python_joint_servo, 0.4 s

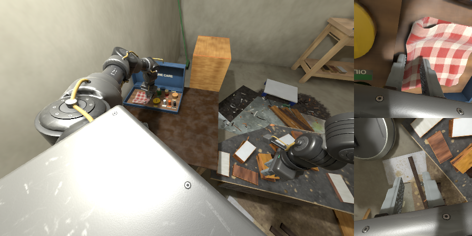R joints 108 18 -122 123 -59 1 -79, 424 -149 215, 0 0 -100, 100 -1 0, 31. L joints 74 53 -117 47 -61 6 -60, 463 677 39, -12 21 -97, -48 84 24, 25. Torso joints 834. Head 42 55. Camera 104 49 719, 43 38 -82, 67 -74 0
right.servo_j([1.890, 0.313, -2.124, 2.149, -1.033, 0.019, -1.376])
right.gripper.move(0.031)
left.servo_j([1.294, 0.921, -2.034, 0.818, -1.058, 0.102, -1.039])
left.gripper.move(0.025)
torso.move(0.834)
head.move(0.732, 0.958)

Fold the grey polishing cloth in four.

left.servo_j([1.391, 1.070, -1.958, 0.973, -1.083, 0.170, -1.079])
left.gripper.move(0.029)
head.move(0.729, 0.959)
